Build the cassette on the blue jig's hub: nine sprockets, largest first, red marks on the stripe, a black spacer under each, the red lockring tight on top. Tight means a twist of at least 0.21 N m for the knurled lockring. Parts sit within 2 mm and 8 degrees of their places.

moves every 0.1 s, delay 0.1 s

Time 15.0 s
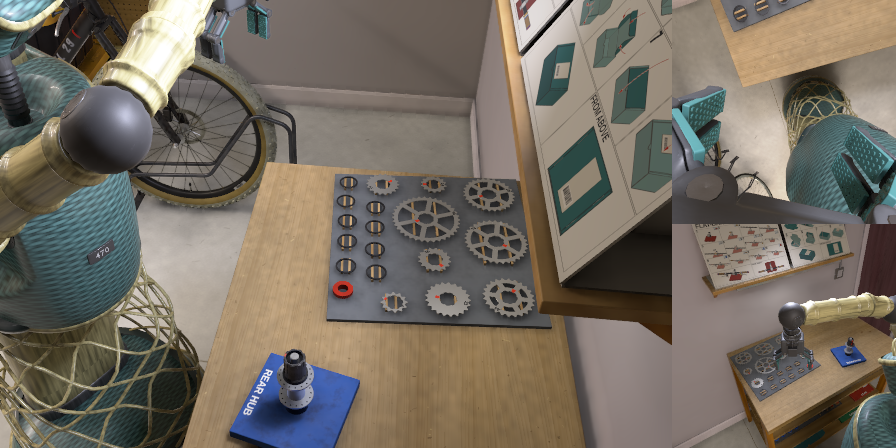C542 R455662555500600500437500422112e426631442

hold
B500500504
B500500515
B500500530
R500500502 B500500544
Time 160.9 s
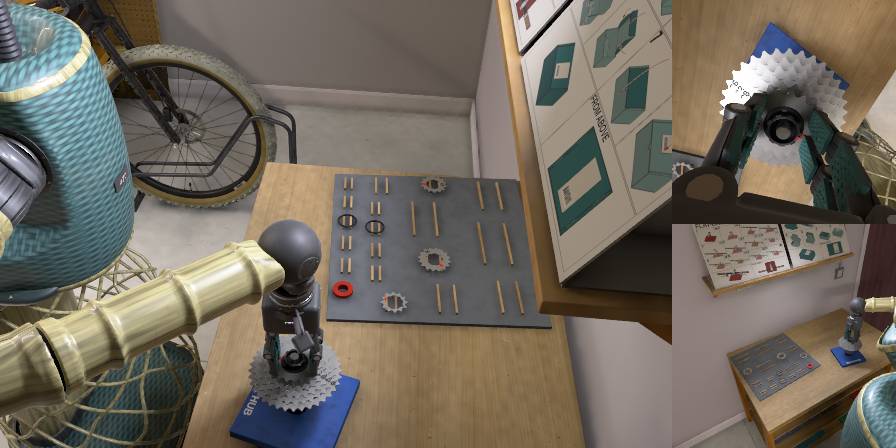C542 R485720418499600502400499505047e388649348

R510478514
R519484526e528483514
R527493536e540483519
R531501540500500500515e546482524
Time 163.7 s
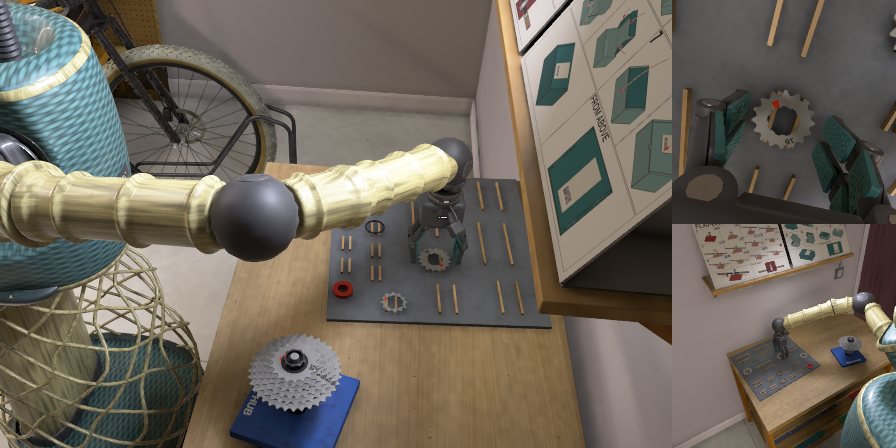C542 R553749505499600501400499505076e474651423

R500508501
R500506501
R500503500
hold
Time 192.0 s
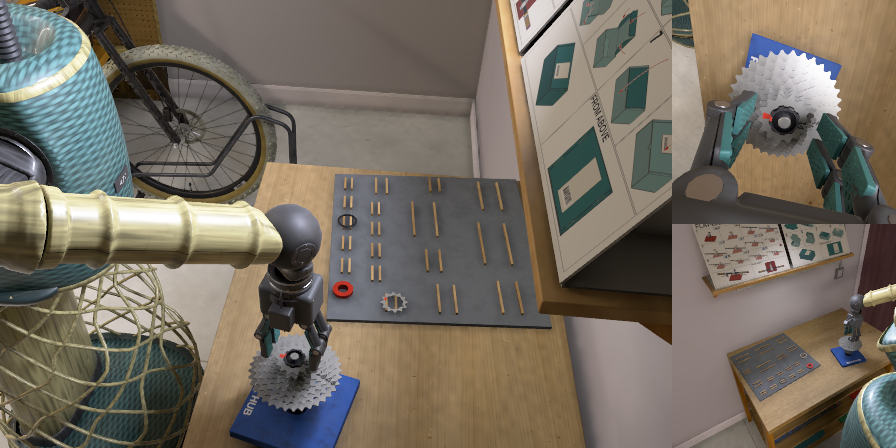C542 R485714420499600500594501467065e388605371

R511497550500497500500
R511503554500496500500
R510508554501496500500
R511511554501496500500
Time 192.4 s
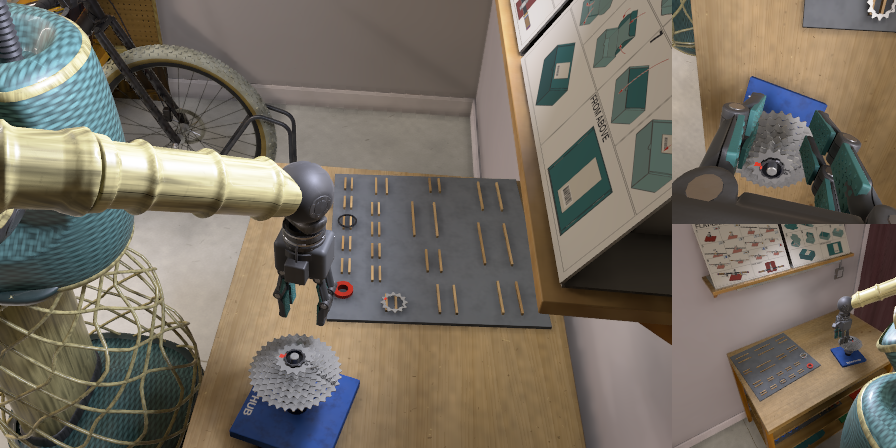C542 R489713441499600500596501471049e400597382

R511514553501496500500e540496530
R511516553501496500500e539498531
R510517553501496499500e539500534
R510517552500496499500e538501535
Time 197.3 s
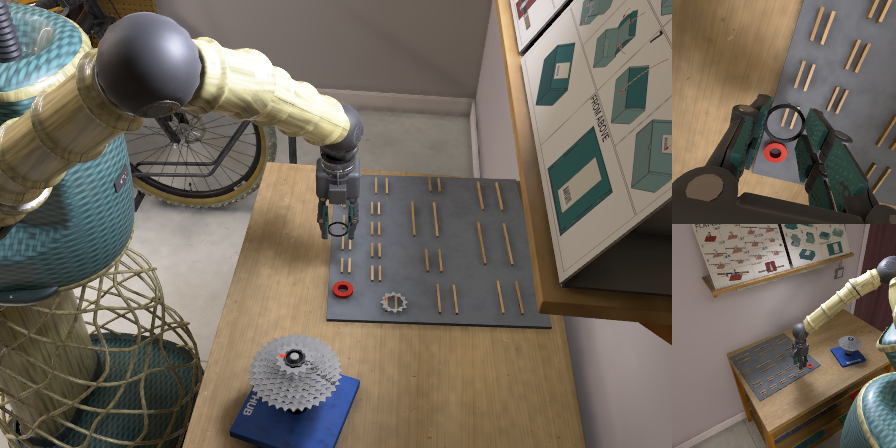C542 R502731503500600501600500496038e446599426

R491482450
R491482451
R490481450
R490482450
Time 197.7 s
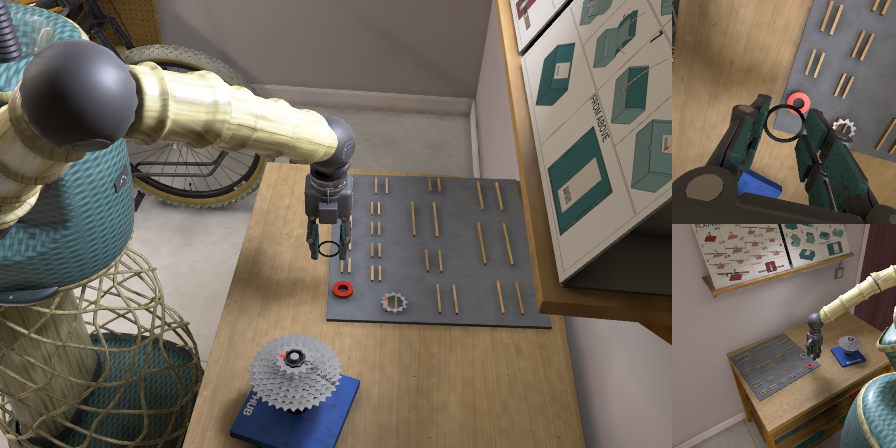C542 R498723482500600501600500496038e431597407

R490484449
R491486449
R490488448e463509463
R490490448e464512465
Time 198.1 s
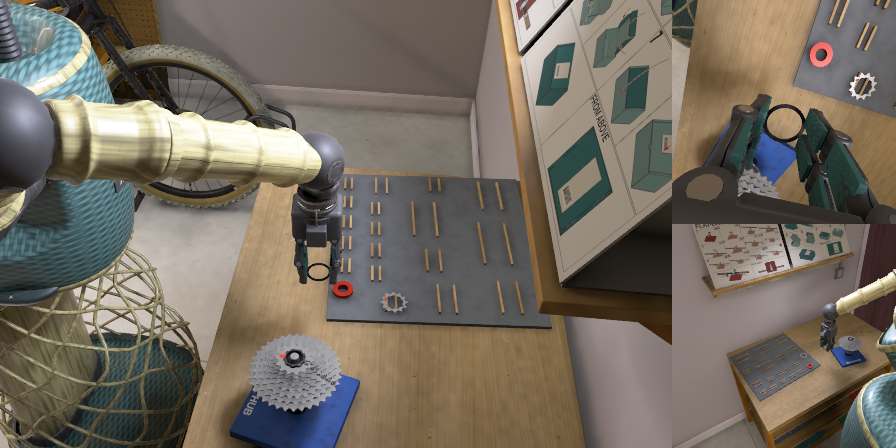C542 R493716462500600501600500496038e415598390

R490493447e464513468
R490497447e465515470
R490501448e467517471
R490504449e470518474
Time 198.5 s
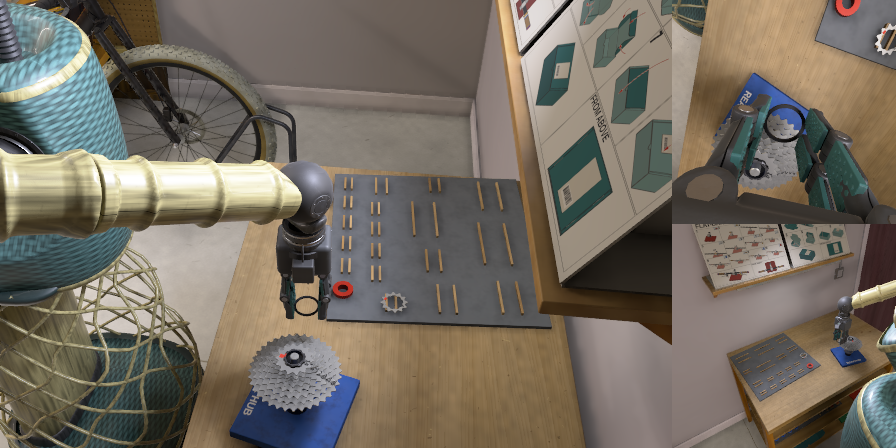C542 R488713437500600502600500496038e398604375

R492506459e477515481
R495507472499501501500e486511488
R498506486e495506494
R500505496
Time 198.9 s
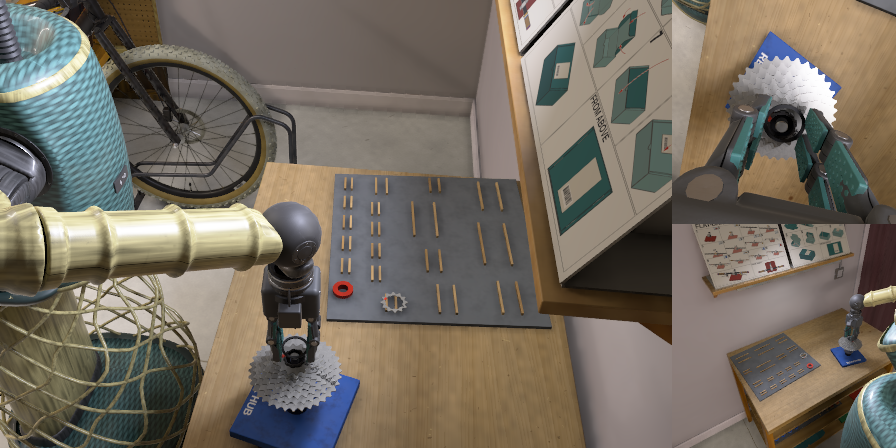C542 R485715420499600502600501496038e387612365

R500503500
hold
hold
hold
hold
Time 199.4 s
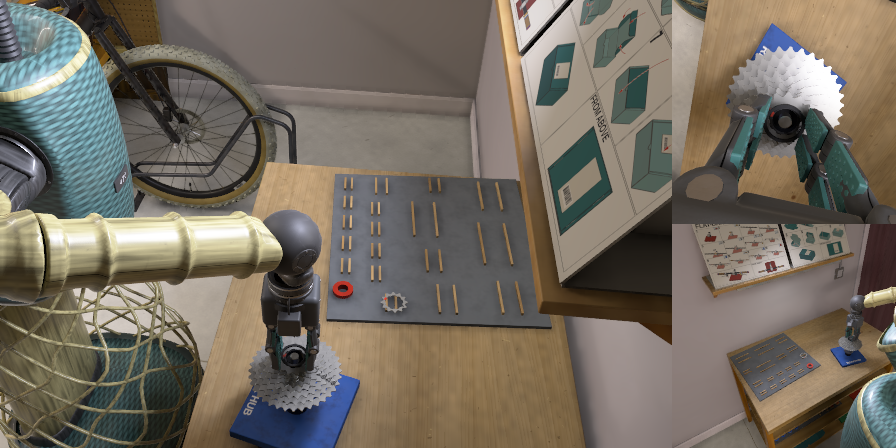C542 R485717418499600501600501495038e387612365

hold
R500500502
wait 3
R500502500
R500505500
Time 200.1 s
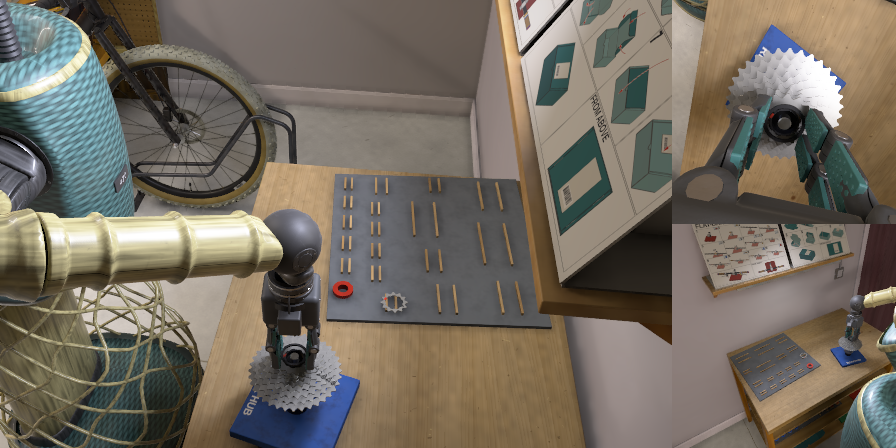C542 R485717419499600501600501495038e388612365

hold
R501501500
hold
R500500502
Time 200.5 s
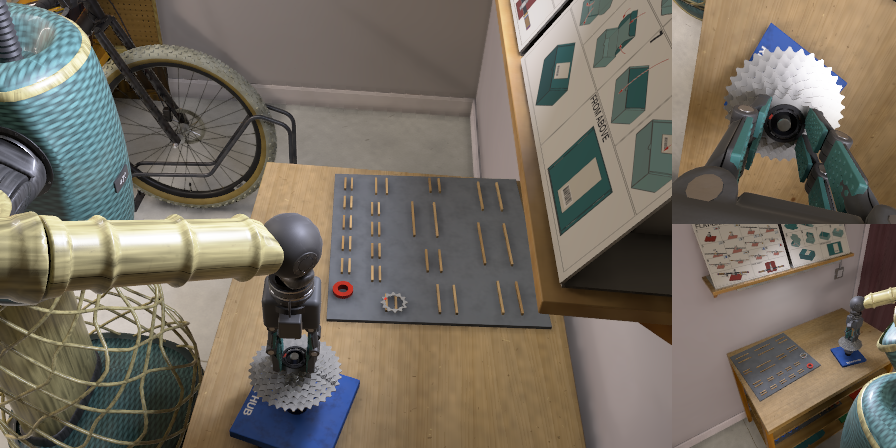C542 R485718418499600501600501495038e388612365

R499500501
hold
hold
R501501500
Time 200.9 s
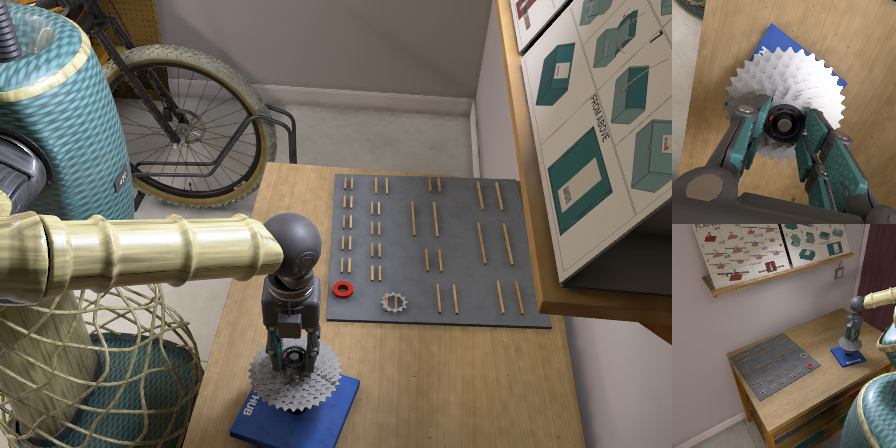C542 R485718419499600501600501495038e388612365

hold
hold
hold
R500499501500500499510
R500499501500500499509
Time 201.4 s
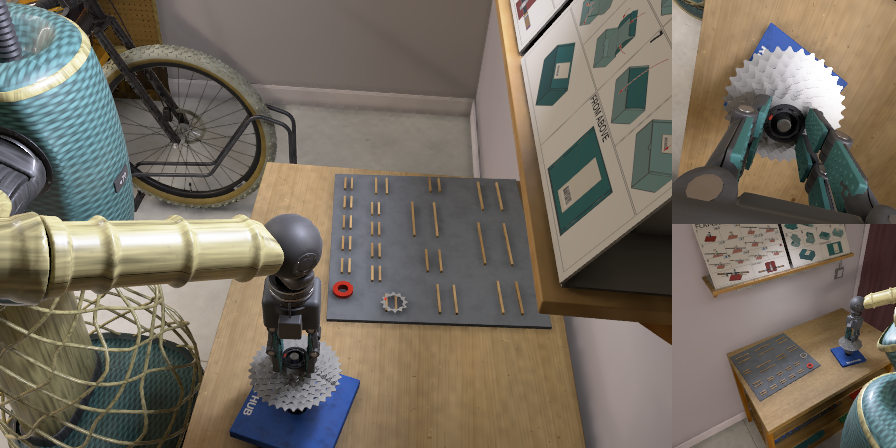C542 R485719418499600501600501495038e389613365

hold
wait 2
R500500500
hold
hold
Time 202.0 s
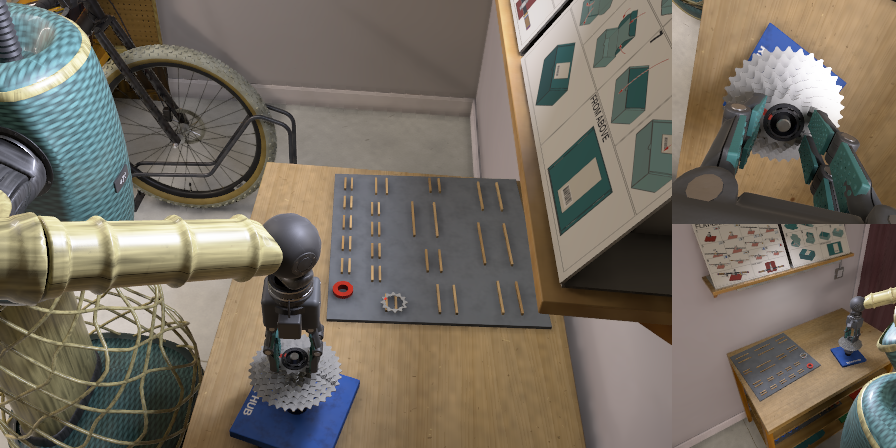C542 R485718418500600501600500495047e388613365

hold
R501490503
R505482508
R514482520
R523489531500500500513
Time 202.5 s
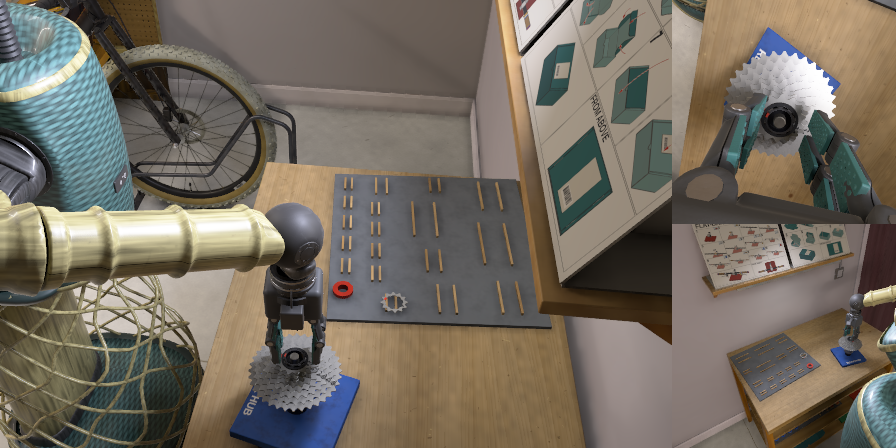C542 R486714421500600501600500495047e388611366

R529498538
R532505541
R531511541500500500500
R531515541
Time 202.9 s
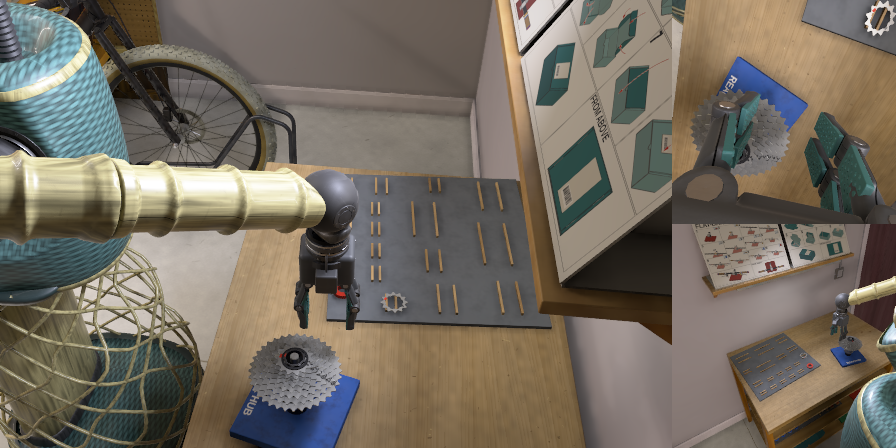C542 R499713437499600501600501495060e404605377

R530520540
R528524537
R527528535
R526531534e542515526
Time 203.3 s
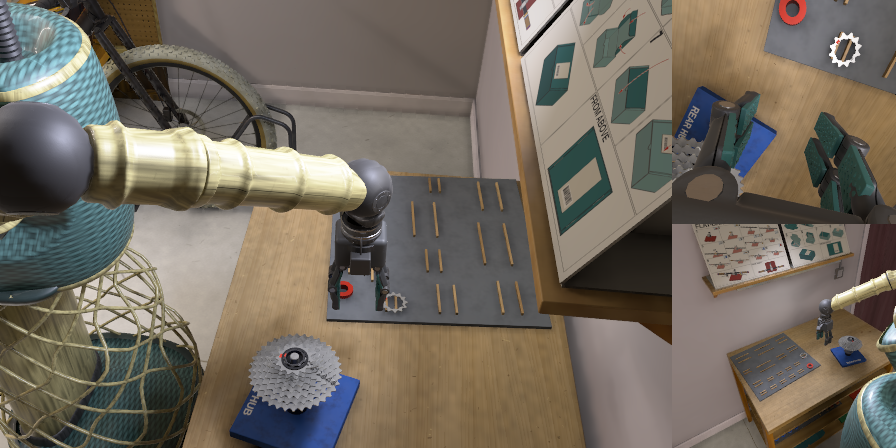C542 R512723453499600500600501495060e425604391

R526532534
R525534532
R524535531500499499500
R522534529
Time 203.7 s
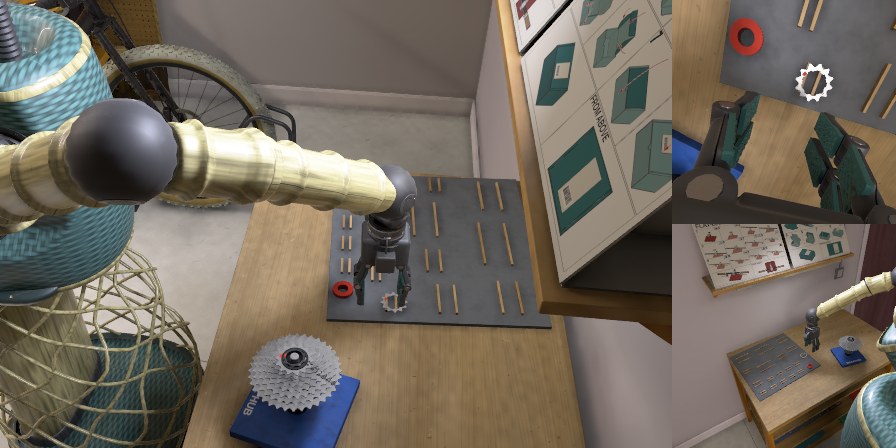C542 R523737467499600500600501495060e443611404

R517528522
R511521514
R505511506
hold
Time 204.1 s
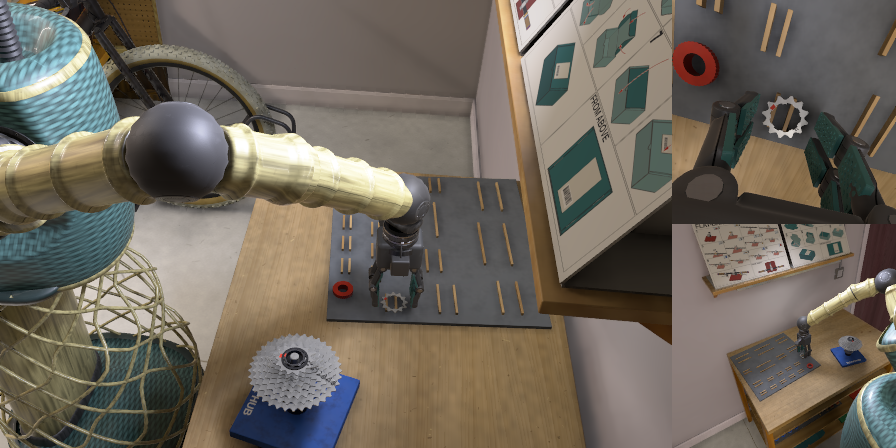C542 R530748476499600500600501496060e455618414

R500499500
hold
R500501500
R499504500
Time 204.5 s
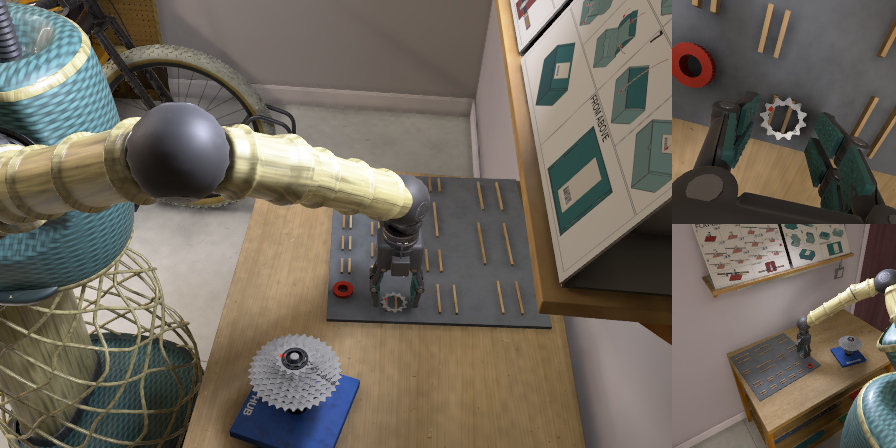C542 R530748476499600500600501496060e455619414

R499507501
R500507501
R500506500
R500503500
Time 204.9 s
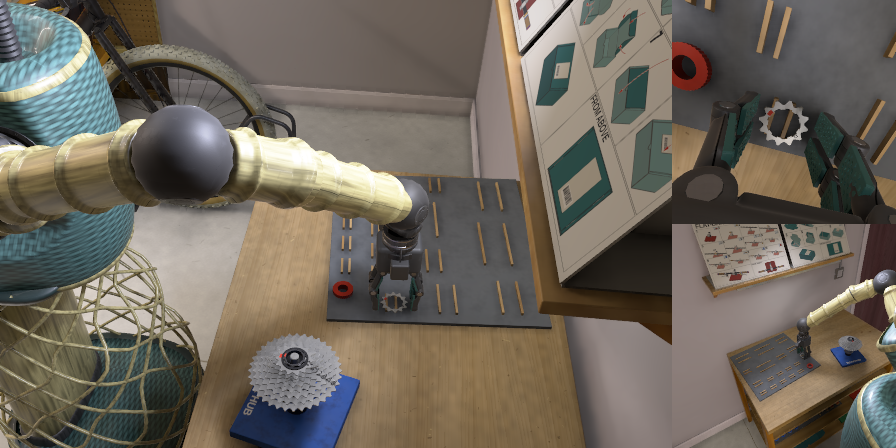C542 R530751476499600500600501496060e456620414

hold
R500500500500500500481
hold
hold
